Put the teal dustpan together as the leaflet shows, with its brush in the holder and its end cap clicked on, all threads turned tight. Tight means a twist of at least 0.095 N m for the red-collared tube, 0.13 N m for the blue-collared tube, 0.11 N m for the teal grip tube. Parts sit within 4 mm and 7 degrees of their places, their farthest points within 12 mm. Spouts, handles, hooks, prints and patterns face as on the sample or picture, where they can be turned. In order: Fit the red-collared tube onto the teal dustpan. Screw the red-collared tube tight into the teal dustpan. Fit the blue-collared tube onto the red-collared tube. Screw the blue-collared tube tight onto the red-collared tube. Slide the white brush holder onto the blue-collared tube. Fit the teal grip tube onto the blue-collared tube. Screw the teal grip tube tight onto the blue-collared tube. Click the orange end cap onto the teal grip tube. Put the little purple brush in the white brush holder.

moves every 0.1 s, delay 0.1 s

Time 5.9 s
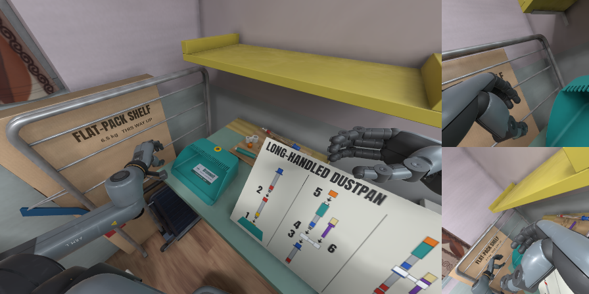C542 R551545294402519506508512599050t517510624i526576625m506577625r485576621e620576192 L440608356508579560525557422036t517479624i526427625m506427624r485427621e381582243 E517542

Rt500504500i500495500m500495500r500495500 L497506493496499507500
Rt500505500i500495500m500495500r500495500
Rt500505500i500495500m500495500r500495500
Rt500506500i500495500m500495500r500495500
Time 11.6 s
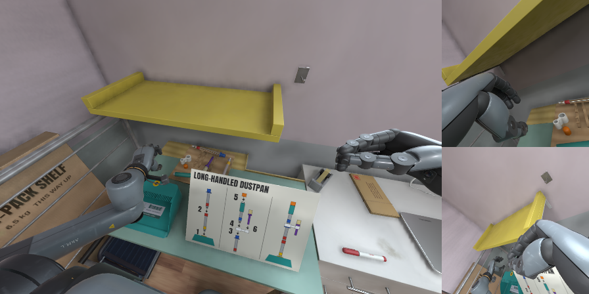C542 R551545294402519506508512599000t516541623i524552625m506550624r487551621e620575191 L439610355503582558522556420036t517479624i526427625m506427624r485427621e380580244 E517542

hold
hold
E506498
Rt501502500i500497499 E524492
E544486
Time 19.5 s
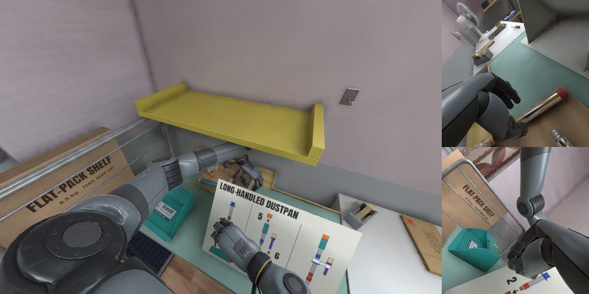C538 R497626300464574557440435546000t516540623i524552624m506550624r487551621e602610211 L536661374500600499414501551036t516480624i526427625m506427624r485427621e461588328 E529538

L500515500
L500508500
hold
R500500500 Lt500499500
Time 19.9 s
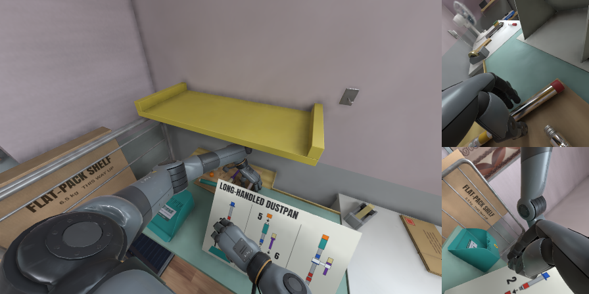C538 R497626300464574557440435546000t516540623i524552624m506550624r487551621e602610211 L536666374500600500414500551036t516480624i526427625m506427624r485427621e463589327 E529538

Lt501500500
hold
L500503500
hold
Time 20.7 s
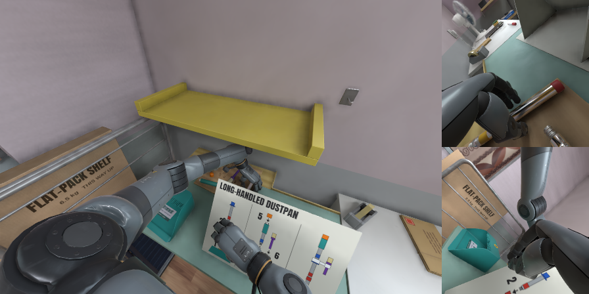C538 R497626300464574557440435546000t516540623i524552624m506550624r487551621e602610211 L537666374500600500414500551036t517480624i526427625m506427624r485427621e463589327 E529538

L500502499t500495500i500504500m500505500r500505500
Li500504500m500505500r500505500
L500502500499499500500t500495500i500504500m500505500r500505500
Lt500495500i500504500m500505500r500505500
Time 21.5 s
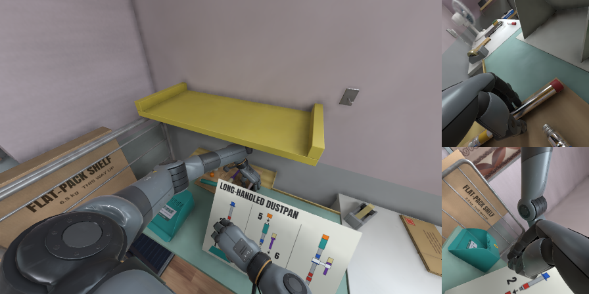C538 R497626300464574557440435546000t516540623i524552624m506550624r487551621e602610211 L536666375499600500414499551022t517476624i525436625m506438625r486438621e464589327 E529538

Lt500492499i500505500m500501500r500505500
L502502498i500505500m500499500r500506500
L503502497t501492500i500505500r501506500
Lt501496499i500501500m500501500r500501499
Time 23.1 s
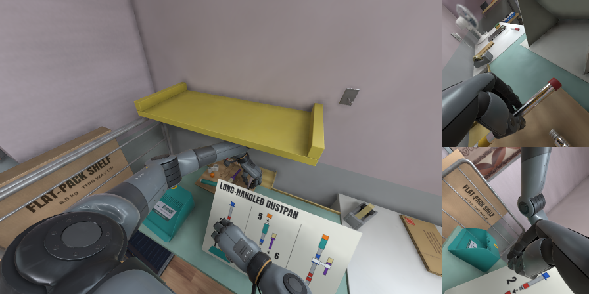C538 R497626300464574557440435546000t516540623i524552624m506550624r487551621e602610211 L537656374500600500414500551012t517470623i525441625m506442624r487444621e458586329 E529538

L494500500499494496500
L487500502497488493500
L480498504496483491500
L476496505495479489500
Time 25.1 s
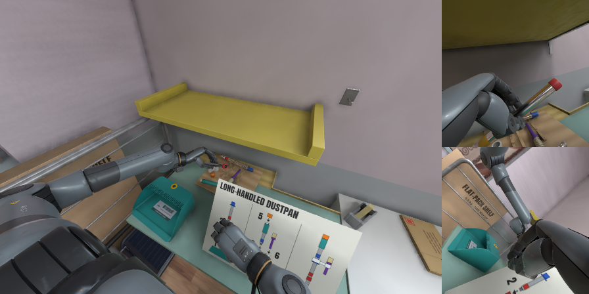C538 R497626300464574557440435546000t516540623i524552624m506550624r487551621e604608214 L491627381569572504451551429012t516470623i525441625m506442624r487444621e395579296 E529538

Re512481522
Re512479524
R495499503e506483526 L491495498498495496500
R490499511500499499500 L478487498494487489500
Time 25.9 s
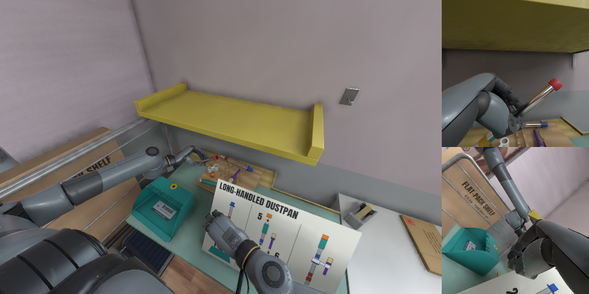C538 R488626310467576556437438547000t516540623i524552624m506550624r487551621e602597244 L478619380582555516484549414012t516470623i525441625m506442624r487444621e388583277 E529538

R467506535501503496500e464501540 L464487489492483481500
R469508535501505496500e462502534 L464488488493483481500
R470510536501506497500e459506526 L464489486493484481500
R472513536501506497500e457508520 L464491484494484480500
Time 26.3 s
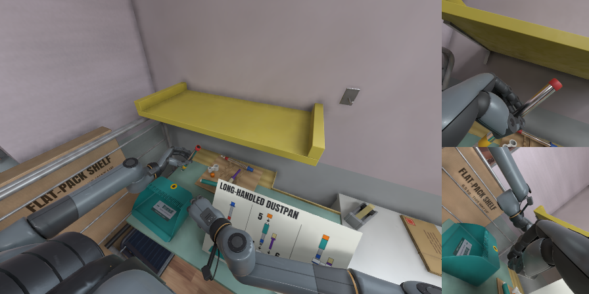C538 R474630325475577558436442550000t516540623i524552624m506550624r487551621e585598259 L462612375588534533520538410012t516470623i525441625m506442624r487444621e388589257 E529538

R473515537502507497500e455508516 L465494483495484480500
R475516538502508497500e453507513 L466496483495485479500
R477516536501508497500e455500513 L469501483495486480500
R480516534501508497500e457494513 L473509483496487481500e532524461
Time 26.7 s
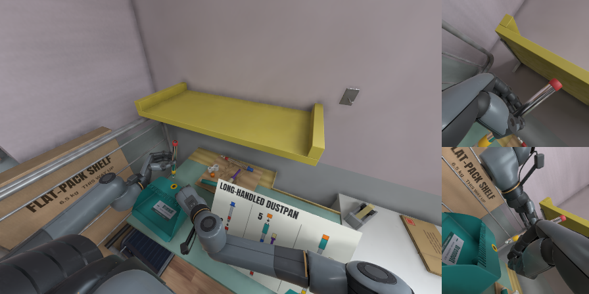C538 R463637342485577562439444555000t516540623i524552624m506550624r487551621e565600266 L446609369585511552550519415012t516470623i525441625m506442624r487444621e395596237 E529538

R484514528501506497500e463490513 L483515488498491487500e532525472
R489510520500504498500e472491509 L495517495e524520488
R494506512500503499500 L501513499500500499500e513512497
L502506500e505505500
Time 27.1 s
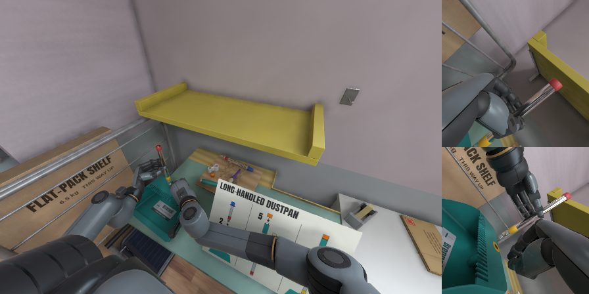C538 R457641352493577564441446559000t516540623i524552624m506550624r487551621e554597270 L440614365579500561561509421012t516470623i525441625m506442624r487444621e405604230 E529538

Le501500500
hold
hold
hold
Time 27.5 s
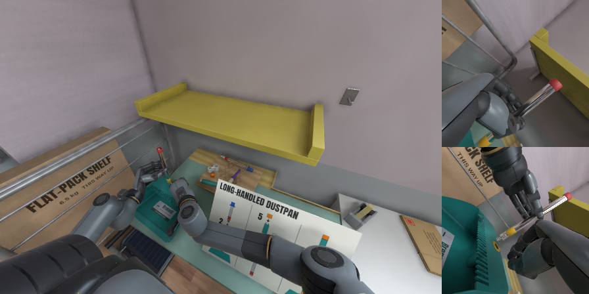C538 R456642353494577564441446560000t516540623i524552624m506550624r487551621e552597269 L440616365580500560560509421012t516470623i525441625m506442624r487444621e406605230 E529538

R501507499 L506501503499500500500
R502514498 L510502504498500500500
R502516498 L508503503498500500500
R502516498 L503503501
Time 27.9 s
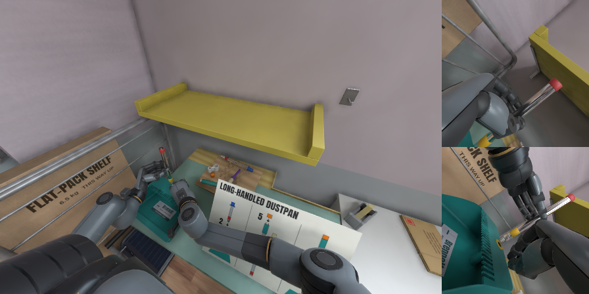C538 R457646353494577564441446560000t516540623i524552624m506550624r487551621e551599268 L443617366580501560560507420012t516470623i525441625m506442624r487444621e404604232 E529538

R501514499t501502500 L501502500
R501515501t503513495i499488495m500494497 Lt500484496r500504498
Rt506524487i498480491m500489494 L499502502
R500512503t508529483i498473487m500485492r500496500
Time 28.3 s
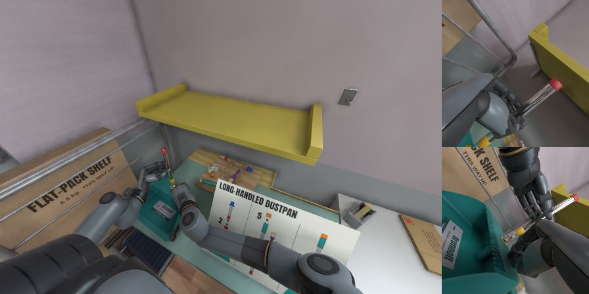C538 R456649353494576565442444559000t514547620i524554625m506553625r487551621e549600268 L443617367580501560560507421012t516471624i525442625m506442624r487444621e404605234 E529538

Rt506524487i498476489m500487494
Rt505519490i498479491m500489495
Rt505515493i499482493m500491496 L498501502
Rt504510496i499485494m500492496
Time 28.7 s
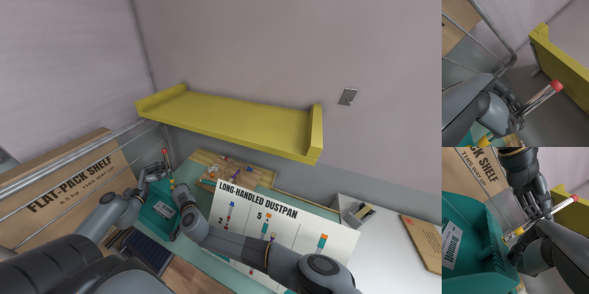C538 R456649353493576565442444559000t515548620i524552625m506553625r487548621e550600268 L443617367580501560560507421012t516471624i524442625m506442624r487444621e404604233 E529538

Rt503505498i499488495m500494497 L499502503500500499500
Rt503500501i499491497m500495498 L498502504499500498500
Rt503498501i499493497m500495498 L497503505
L498505504499500499500
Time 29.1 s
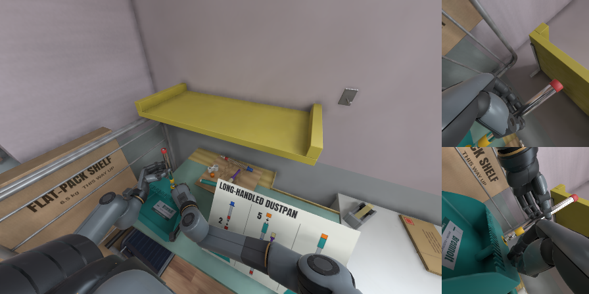C538 R456649353493576565442444559000t514548620i524553626m506554626r487547621e550600268 L442617367580500560560506420012t516471624i524442625m506442624r487444621e404605234 E529538

L499505503
R501511503498500499500 L499505503
L499505503
hold
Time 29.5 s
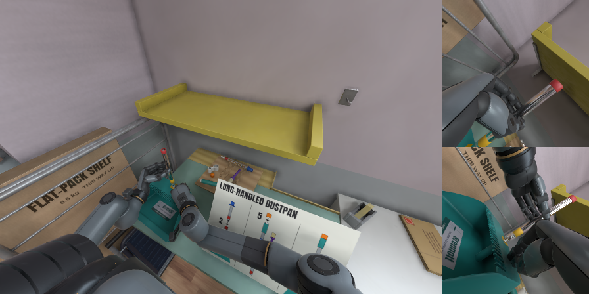C538 R456649353494576565442444559000t514547620i524551625m506554626r487547621e550600268 L442619367580500560560505420012t516471624i524442625m506442624r487444621e405605234 E529538

Lt502482495r500503499
hold
hold
L498502505499510500500
L497503507499521500500
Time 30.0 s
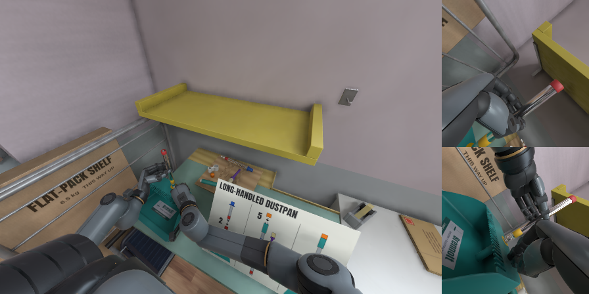C538 R456649353494576565442445559000t514547620i524551625m506554626r487547621e549600268 L443619367581500559559505419012t516472624i524443624m506443624r487444621e404605235 E529538

L497503508499525500500
L498503508499525500500
L498503508499526500500
L499503508499526500500
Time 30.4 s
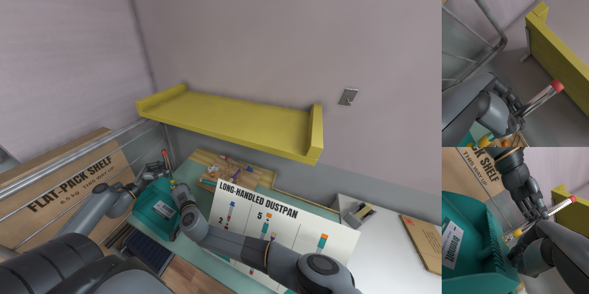C538 R456649353494576565442445559000t514547620i524551625m506554626r487547621e550600268 L443619368597500525525504403012t516472624i524443624m506443624r487444621e400605248 E529538

L499501508499525500500
L499499507500524500500
L499498506500515500500
hold
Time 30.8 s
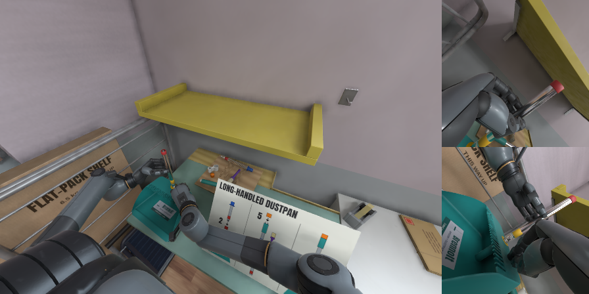C538 R456648353494576565442445559000t514547620i524551625m506554626r487547621e550600268 L443619368599501490490504401012t515472624i524443624m506443624r487444621e398605263 E529538

L499499502
hold
Lt502486496i500507497m500502499r500502499
L499499502500501499500t501495499i500502499m500501500r500501500
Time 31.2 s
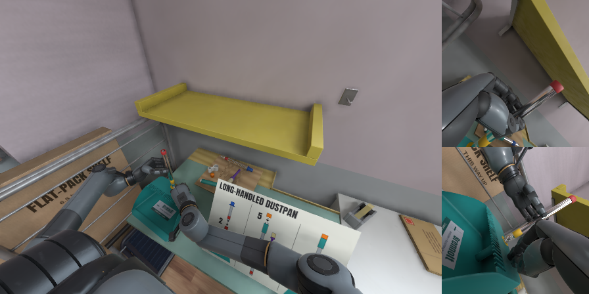C538 R456648353494576565442445559000t514547620i524551625m506554626r487547621e550600268 L443619368599501488488504401013t515472624i524443624m506443624r487444621e398605263 E529538

L499499501500502499500t500501500i500499500m500499500r500499500
Lt500501500i500499500m500499500r500499500
L499499499t501502500i500498500m500498500r500498500
L496495498499495500500t501502500i500498500m500497500r500497500e494495488
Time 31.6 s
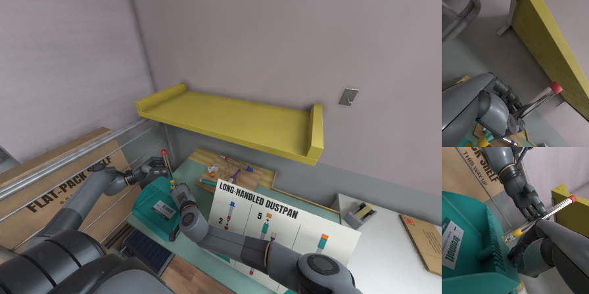C538 R456649353494576565442445559000t514547620i524551625m506554626r487547621e550600268 L443618368599500487487504401017t515474624i525440625m506441624r486442621e398605264 E529538

L493488499499491500500t501505500i501493500m500493500r499495499
L490476500500492502500t501508500i501486500m500487500r499490499
L490467502501497504500i501486499m500487500r499486500
L503463504500506508500i501492500r499488500
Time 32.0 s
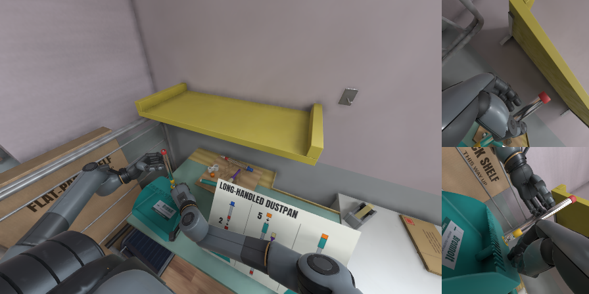C538 R456648353494576565442445559000t514547620i524551625m506554626r487547621e550600268 L439608368600503496496505400036t516481624i526428624m506428624r485431621e394599257 E529538

L518463506499515511500t501501499e480467524
L526467505496519512500
L526474503494520513500
L524480498492519515500
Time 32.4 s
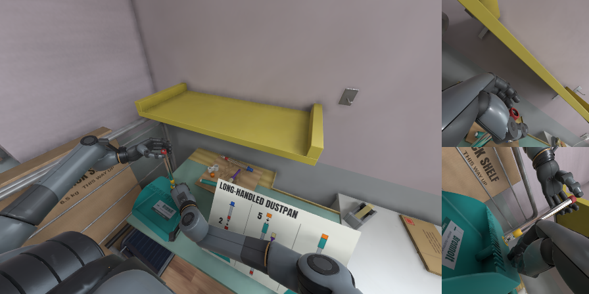C538 R456648353494576565442445559000t514547620i524551625m506554626r487547621e550600268 L449594367593520470470497405040t517482623i526425625m506425624r485425621e386584270 E529538

L521483494490517516500
L517485491489515518500
L513486489489513519500e497456521
L510486489488509520500
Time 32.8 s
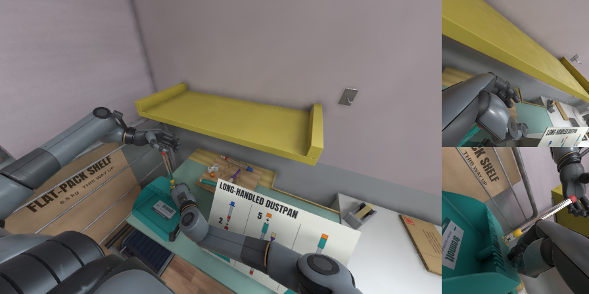C538 R456648353494576565442445559000t514547620i524551625m506554626r487547621e550600268 L456588362578535448455475414040t517482623i526425625m506425624r485425621e384572279 E529538

L508487490489506521500
L504487493490503523500
L501487496491500524500
L499488499492497524500
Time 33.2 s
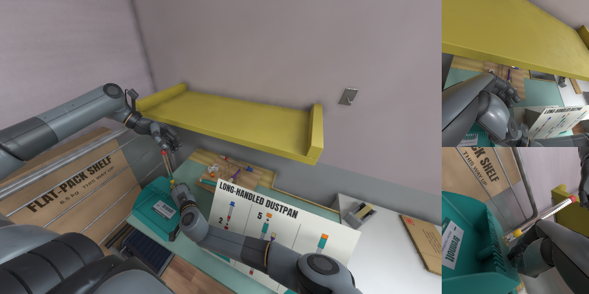C538 R456648353494576565442445559000t514547620i524551625m506554626r487547621e550600268 L458581357558551436465444424040t517482623i526425625m506425624r485425621e385551286 E529538

L497490501494494524500
L495491504497491523500
L494492507499489523500
L494494508502488522500
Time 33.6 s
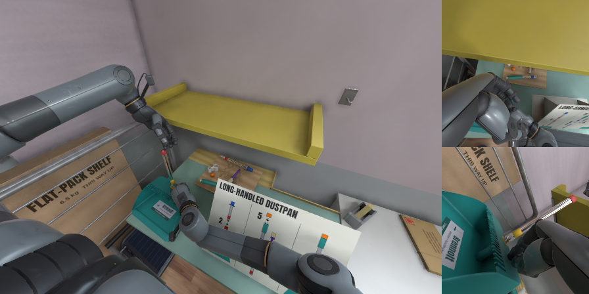C538 R456648353494576565442445559000t514547620i524551625m506554626r487547621e550600268 L456577357545566440498434425040t517482623i526425625m506425624r485425621e388543290 E529538

L494497509504486521500
L492498510505485520500
L491500510506485519500
L490502510508484518500
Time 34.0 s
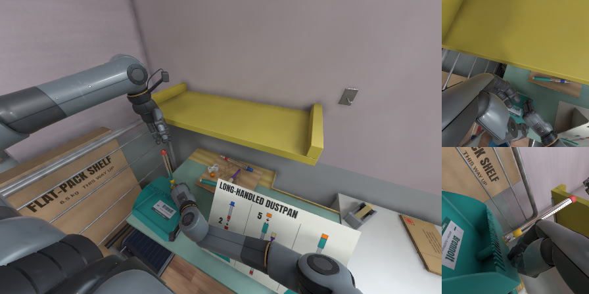C538 R456648353494576565442445559000t514547620i524551625m506554626r487547621e550600268 L452576361534583455534445424040t517482623i526425625m506425624r485425621e390540292 E529538

L490505510510484517500
L489508510511484517500
L488511510511484516500
L488517509512484515500
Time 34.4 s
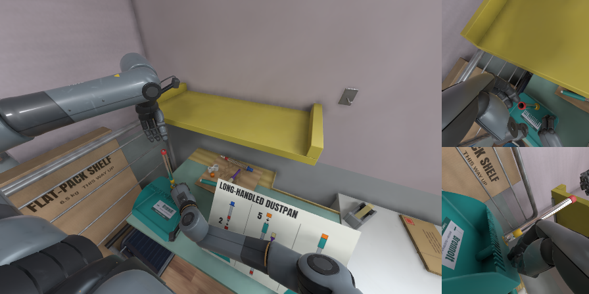C538 R456648353494576565442445559000t514547620i524551625m506554626r487547621e550600268 L447579365520595477564470429040t517482623i526425625m506425624r485425621e391538292 E529538

L488524508513485513500
L491532506510489509500
L494536504506494505500e500505502
L497532503
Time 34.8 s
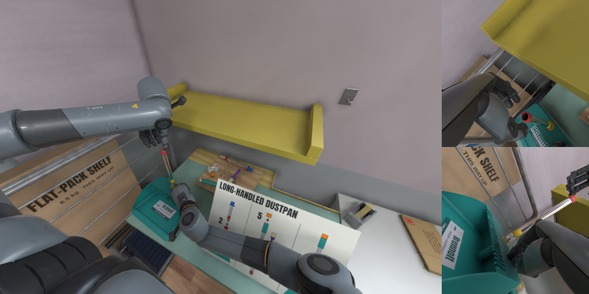C538 R456648353494576565442445559000t514547620i524551625m506554626r487547621e550600268 L443591367508600494578490438040t517482623i526425625m506425624r485425621e391539293 E529538

L499523503499500500500
L500513502
hold
hold
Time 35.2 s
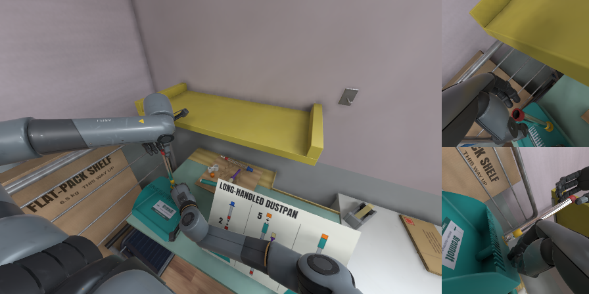C538 R456648353494576565442445559000t514547620i524551625m506554626r487547621e550600268 L443597367508600494578490438040t517482623i526425625m506425624r485425621e391539294 E529538

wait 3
L499502504
L498503505
hold
hold
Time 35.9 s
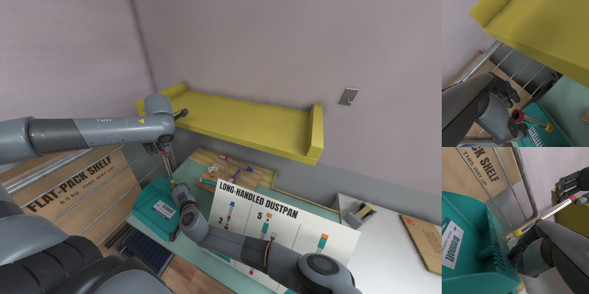C538 R456648353494576565442445559000t514547620i524551625m506554626r487547621e550600268 L443597368508599494578490438040t517482623i526425625m506425624r485425621e391539294 E529538

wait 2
Le500498499
Le501495499
Le501492498
hold
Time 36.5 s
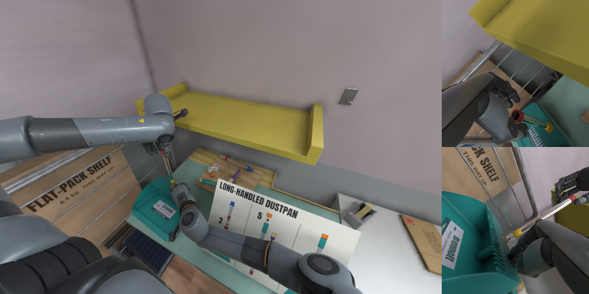C538 R456648353494576565442445559000t514547620i524551625m506554626r487547621e550600268 L443597368508599493578490438040t517482623i526425625m506425624r485425621e392537293 E529538

Le501495499
hold
hold
hold
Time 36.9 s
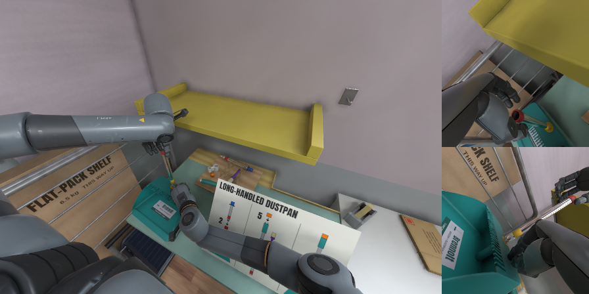C538 R456648353494576565442445559000t514547620i524551625m506554626r487547621e550600268 L443597368508599493578490438040t517482623i526425625m506425624r485425621e392535293 E529538

hold
L502501500t500497500i500503500m500503500r500503500
L505502498t500495500i500505500m500504500r500504500
L504502499500500499500m500504500r500504500
L501502501500501499500t500496500i500505500m500504500r500504500
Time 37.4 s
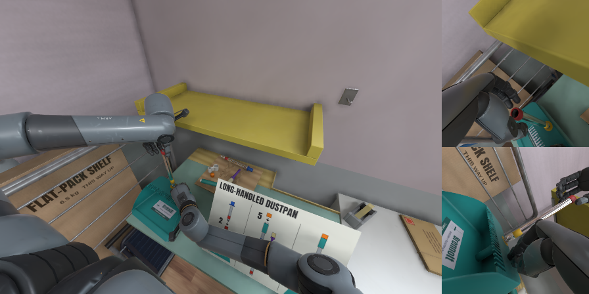C538 R456648353494576565442445559000t514547620i524551625m506554626r487547621e550600268 L445597367508599494578490438034t517479623i526429625m506428624r485428621e392535293 E529538

Lt500497500i500505500m500504500r500504500
Lt500497500i500505500m500504500r500504500
Lt500497500i500505500m500504500r500504500
Lt500497500i500505500m500504500r500504500
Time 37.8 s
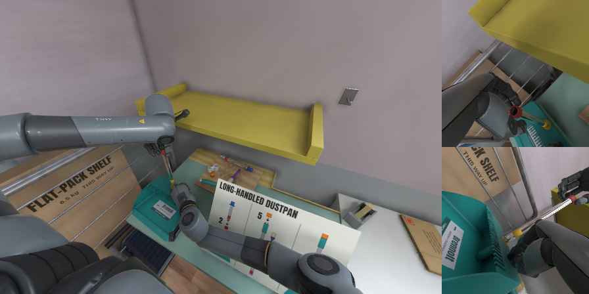C538 R456648353494576565442445559000t514547620i524551625m506554626r487547621e550600268 L445597367509599494577489437025t517475623i525434625m506433624r486432621e392535293 E529538

Lt500497500i500505500m500504500r500504500
Lt500497500i500501500m500504500r500504500
Lt500496500m500504500r500504500
L499502502500504500500m500504500r500504500
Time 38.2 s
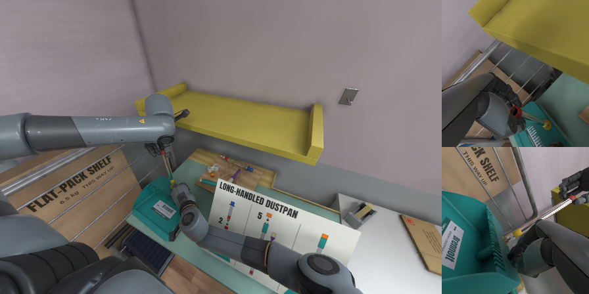C538 R456648353494576565442445559000t514547620i524551625m506554626r487547621e550600268 L445597367509599494577489437018t517472623i525437625m506438624r486437621e392535293 E529538

L499502503500522500500t500496500m500504500r500504500e488516487
L498502503500542500500t500501500i500501500m500499500r500505500e478538475
L499502502500551500500t501486496i499510497m500503499e478548471
L499503502500553499500t503471488i499518493m500507496
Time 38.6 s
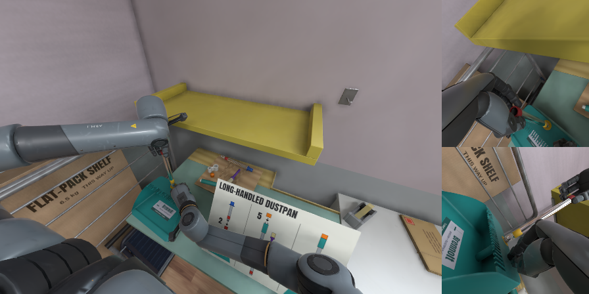C538 R456648353494576565442445559000t514547620i524551625m506554626r487547621e550600268 L444598367505599491544490411015t517470624i525437625m506440624r487443621e385549285 E529538

L499503502499553499500t505461481i498524490m500511495
L499502503500553500500t505464482i498523490
L498502503500553500500i498524489m500511495r500501500e498510494
L498501503500552499500t505465482
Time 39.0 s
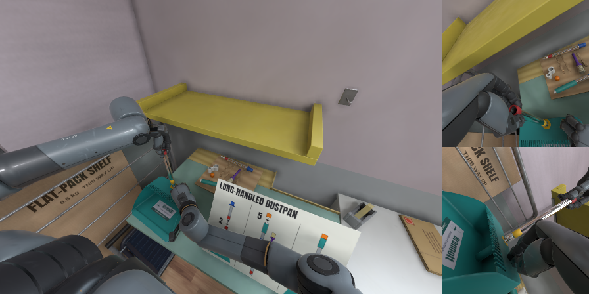C538 R456648353494576565442445559000t514548620i524552625m506554626r487547621e550600268 L444598367496599490467489406009t517466622i525438624m506441624r487444621e382558278 E529538

L499502504500553499500m500512495
L499502503500553499500
L499501503499553500500e510488526
L499502503499553500500
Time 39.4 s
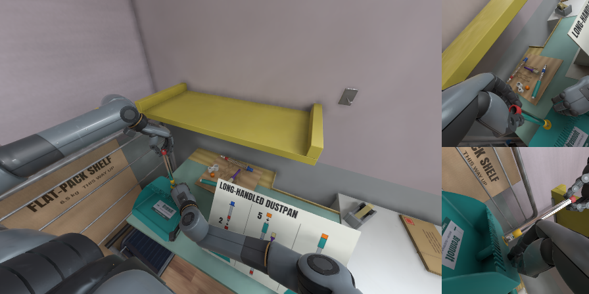C538 R456648353494576565442445559000t514547620i524552625m506554626r487547621e550600268 L444598367490599497410490458009t517465622i525438624m506441624r487445621e385557286 E529538

L500502503499553500500
L500502503499551500500e521463533
L500501503499540500500
L499500502499529500500
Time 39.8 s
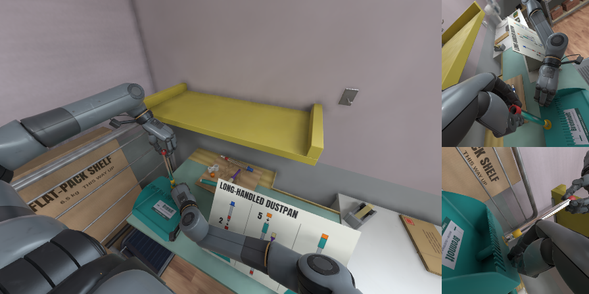C538 R457649353494576565442445559000t514547620i524551625m506554626r487547621e550600268 L445598367490599504406489533009t517466622i525439624m506441624r487445621e393544299 E529538

L498501502499524500500
L498501502499523500500
L499501501499530500500
L500502501500542501500e513528521
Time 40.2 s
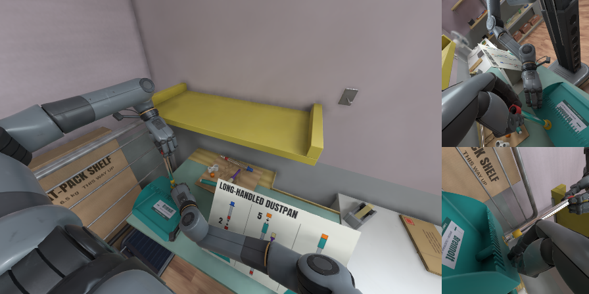C538 R456648353494576565442445559000t514548620i524552625m506554626r487547621e550600268 L444598367493599507425490566009t517466622i525439624m506441624r487445621e396550305 E529538

L500502502500548501500e517512523
L500502502500548501500e516495519
L500502501500547501500e513481513
L499501501500546500500e511474509
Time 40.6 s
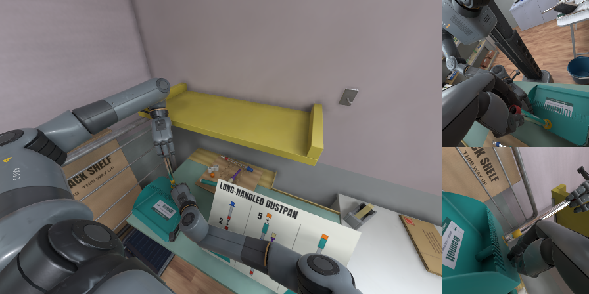C538 R456648353494576565442445559000t514548620i524552625m506554626r487547621e550600268 L444598368499599511486489598009t516466622i525439624m506441624r487445621e403550313 E529538

L499501501500543500500e507474503
L499501501500528500500
Le501494500
hold
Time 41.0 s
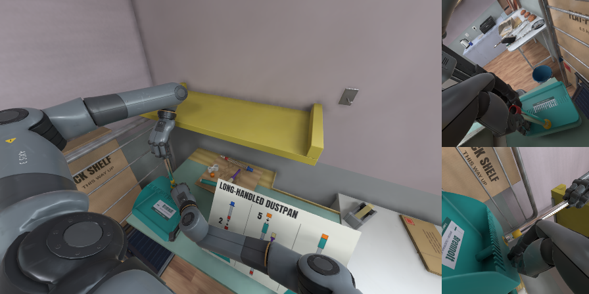C538 R456648353494576565442445559000t514548620i524552625m506554626r487547621e550600268 L444598367504599510536489593009t516466622i525438624m506441624r487445621e405543314 E529538

hold
L499501501500500500500t505471487i498520492m500510495
L499501501500501500500t502488497i499508498m500504499
L499501502500500500500t500501500i500499500m500499500
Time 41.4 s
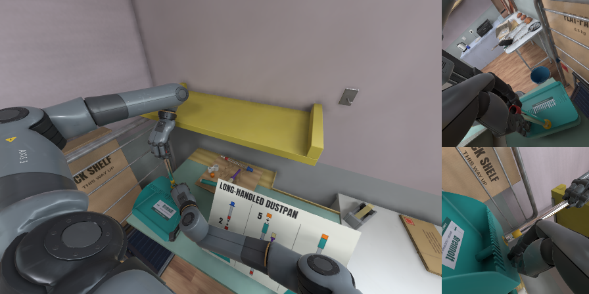C538 R456648353494576565442445559000t514547620i524552625m506554626r487547621e550600268 L445598367504599510537489592010t517466623i525438625m506441624r487445621e405543314 E529538

L499501502500494500500r500498500
L499501502500475500500t499501499i500499499m500498499r500497500
L499501503500455500500t500501500i500498500m500498500r500497500
L499501503500446500500t500505500i500495500m500494500r499494500
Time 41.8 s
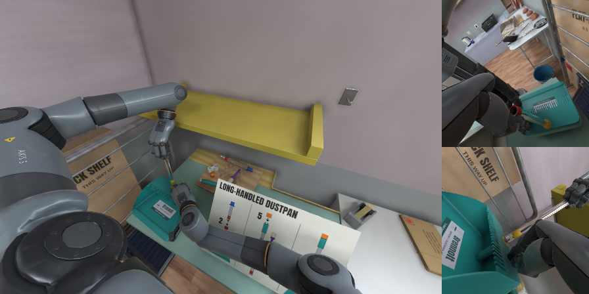C538 R456648353494576565442445559000t514548620i524552625m506554626r487547621e550600268 L444598367501599511513489599015t516469623i525436624m506439624r487443621e404542313 E529538

L499500502499445500500t500512500i501489500m500488500r499487500
L499501502499445500500t500511500m500489500r499489500
L498501503500445500500i500495500r499489500
L498501503500445499500
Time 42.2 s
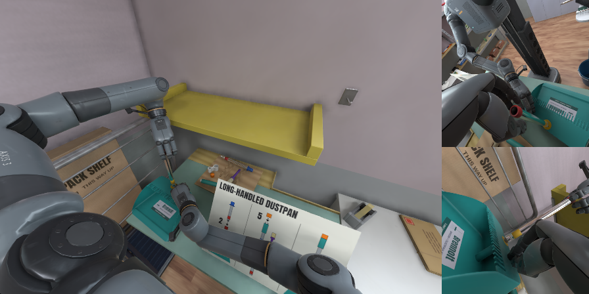C538 R456649353494576565442445559000t514548620i524552625m506554626r487547621e550600268 L444598367492599508436489576036t516479623i526425625m506427624r485431621e399536305 E529538

L498501502500445499500t500501501i500501500
L498501502500445499500e492473465
L498501503500445500500
L499501503500445500500
